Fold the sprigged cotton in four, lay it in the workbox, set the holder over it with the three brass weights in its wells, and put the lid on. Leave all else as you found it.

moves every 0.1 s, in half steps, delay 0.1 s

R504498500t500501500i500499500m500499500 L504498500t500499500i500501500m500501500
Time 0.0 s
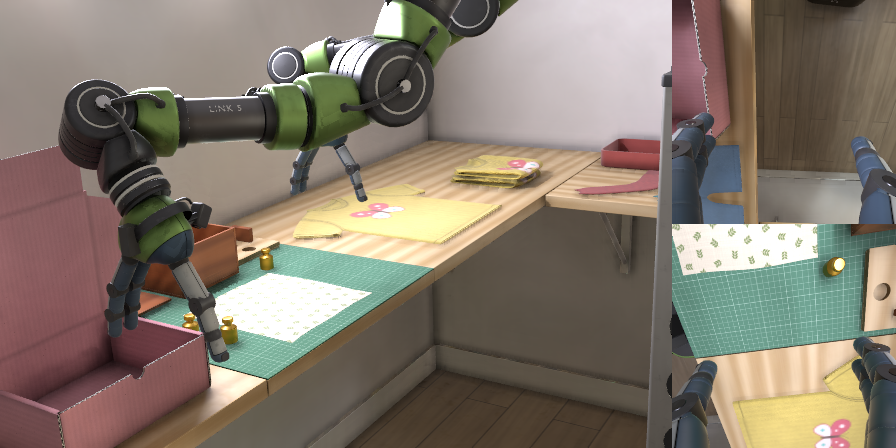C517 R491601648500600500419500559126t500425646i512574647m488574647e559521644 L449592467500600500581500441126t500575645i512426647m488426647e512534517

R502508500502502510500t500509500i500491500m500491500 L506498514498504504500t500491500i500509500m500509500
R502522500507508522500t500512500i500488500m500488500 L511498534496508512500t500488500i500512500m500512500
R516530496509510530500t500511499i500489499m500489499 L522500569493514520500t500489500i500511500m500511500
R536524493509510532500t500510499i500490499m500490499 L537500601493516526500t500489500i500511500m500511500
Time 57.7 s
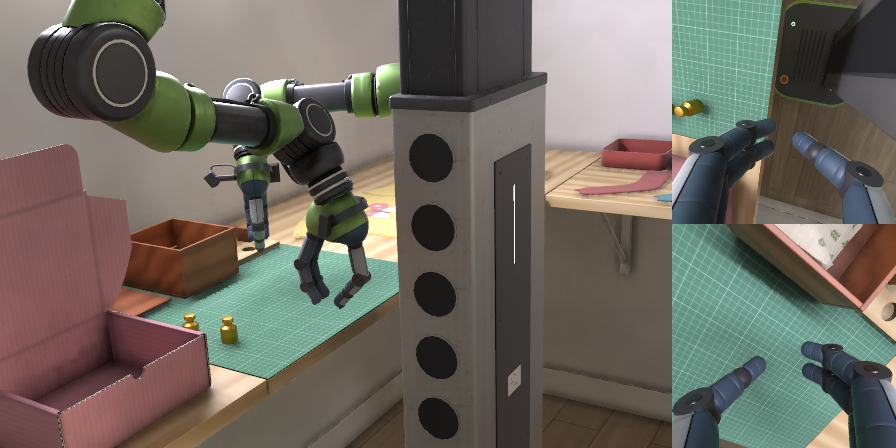C517 R459614618500600510491490599033t500474646i512525647m488524647e542543620 L491612541485599508586517451016t500517646i512484647m488484647e434523483

R480496371496536502500
R478494371496538502500
R480494369498538502500
R480498369498538502500
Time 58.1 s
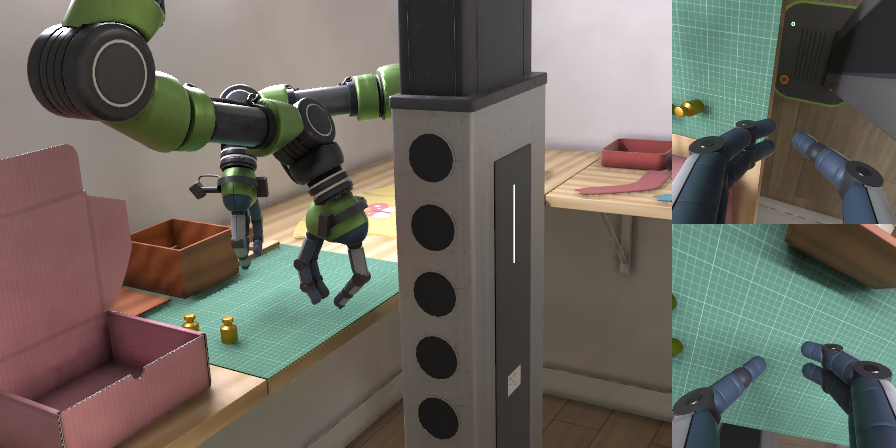C517 R455613593502600509516490598033t500474646i512525647m488524647e540544622 L491612541485599508586517451016t500517646i512484647m488484647e434523483

R478498365498536502500
R478504369498536502500
R482510376498536502500
R487522402498530502500
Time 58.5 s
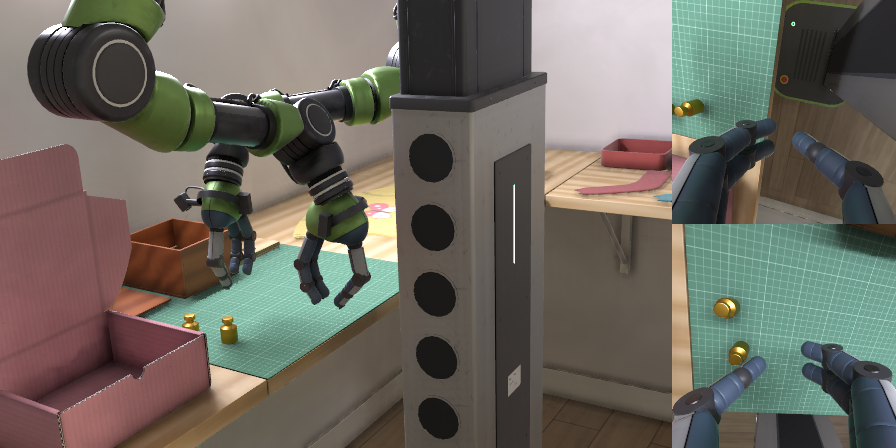C517 R452614570504599509538490592033t500474646i512525647m488524647e531544619 L491612541485599508586517451016t500517646i512484647m488484647e434523483

R492534436
R497534470
R500522490
hold
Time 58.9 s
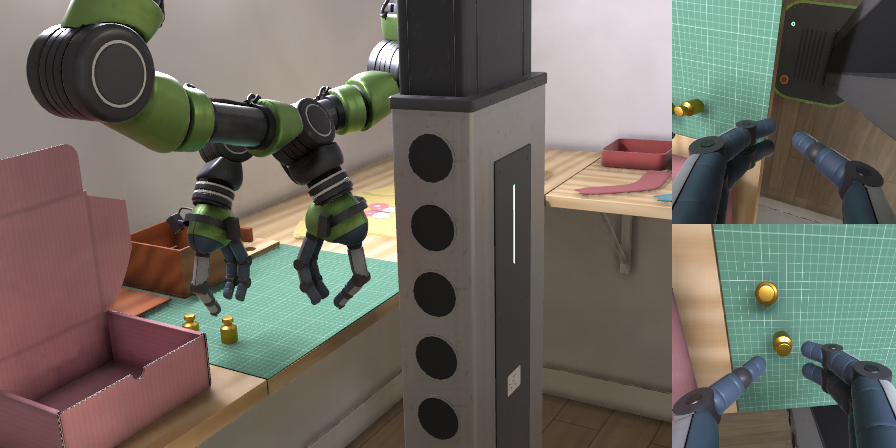C517 R451619559505600508547490588033t500474646i512525647m488524647e527543616 L491612541485599508586517451016t500517646i512484647m488484647e434523483

hold
hold
R502514502t500497500i500503500m500504500
R502526504
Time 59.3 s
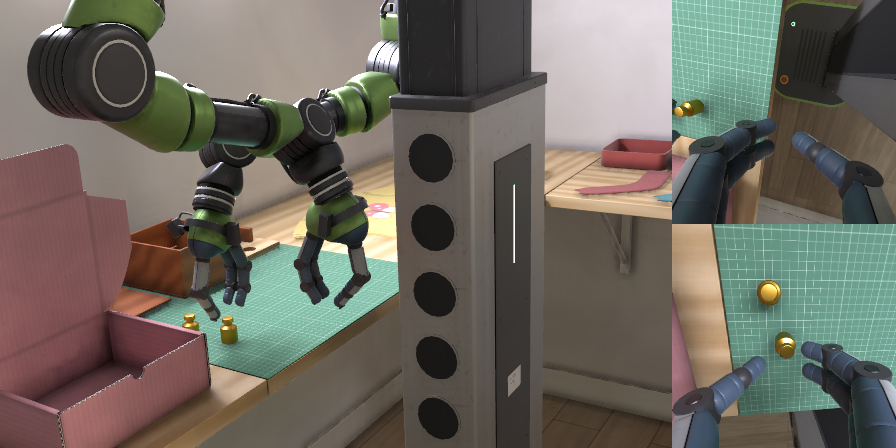C517 R450620558504600508547491588033t500474646i512525647m488525647e526543616 L491612541485599508586517451016t500517646i512484647m488484647e434523483

R502536504m500503500
R502538504
R502536504
R504534504
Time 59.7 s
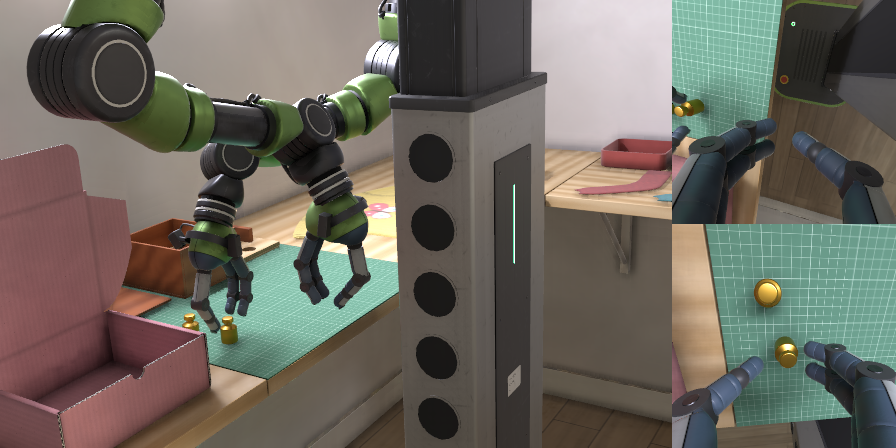C517 R450626559504600508547491588039t500471646i512527647m488528647e525543615 L491612541485599508586517451016t500517646i512484647m488484647e434523483

hold
R504510502
hold
hold
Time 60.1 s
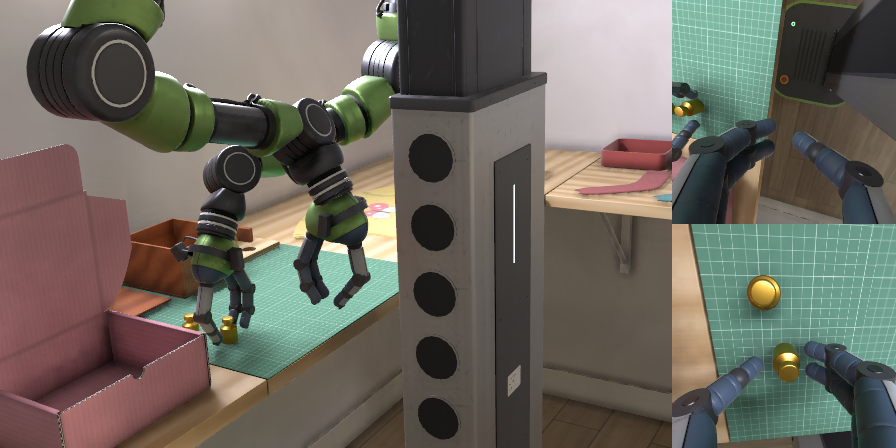C517 R451630559504600508547491588039t500471646i512528647m488528647e524543615 L491612541485599508586517451016t500517646i512484647m488484647e434523483

hold
Rt500505500i500495500m500495500
Rt500506500i500494500m500494500
Rt500506500i500494500m500494500
Rt500506500i500494500m500494500
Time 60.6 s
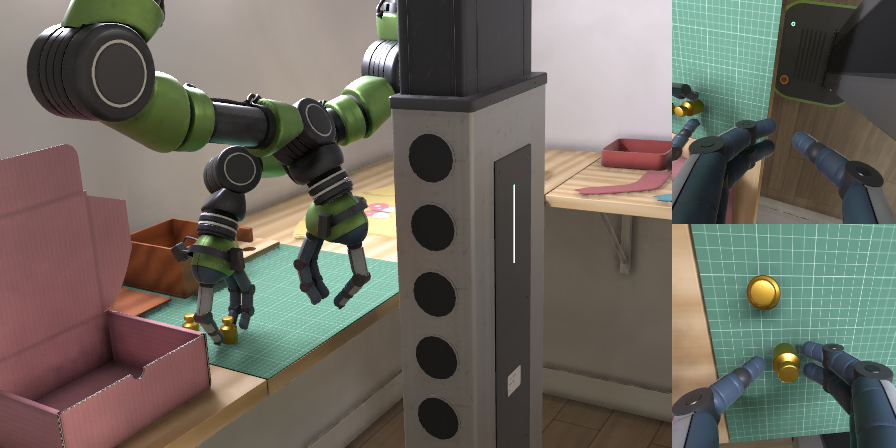C517 R451630559504600508547491588031t500476646i512523647m488524647e525543615 L491612541485599508586517451016t500517646i512484647m488484647e434523483

Rt500506500i500494500m500494500
Rt500506500i500494500m500494500
Rt500506500i500494500m500494500
Rt500502499i500498499m500499499
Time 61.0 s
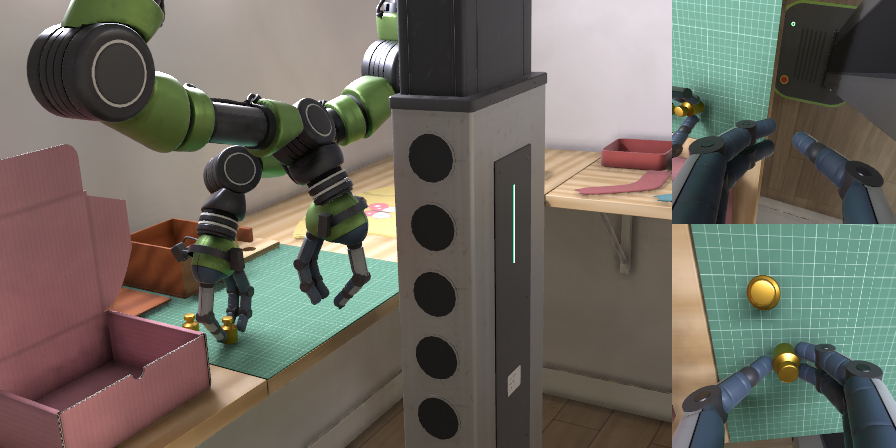C517 R451630559504600508547491588019t500482646i512518648m488518647e525543615 L491612541485599508586517451016t500517646i512484647m488484647e434523483

Rt500510496i500492497m500492497
Rt500519491i500485494m500485494
Rt500525487i500480491m500481492
Rm500481492
Rt500523489i500480491
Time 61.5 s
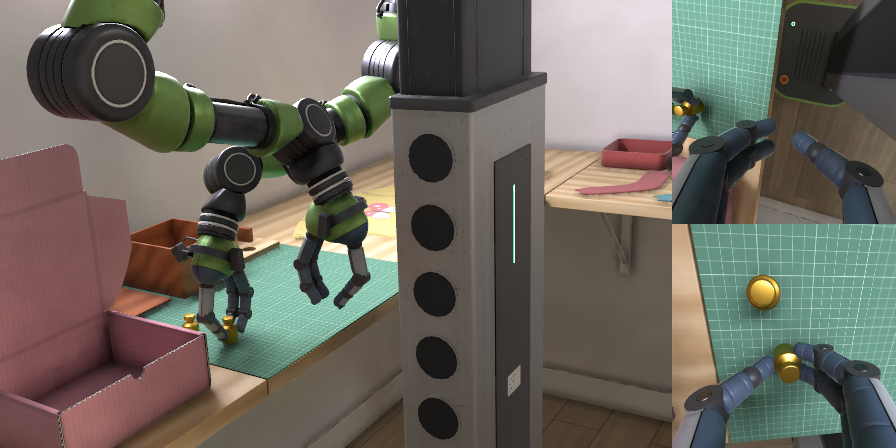C517 R451630559504600508547491588015t500485644i512517647m488517647e525543615 L491612541485599508586517451016t500517646i512484647m488484647e434523483

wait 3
R502494500
R502478502
R504458504
R506442512
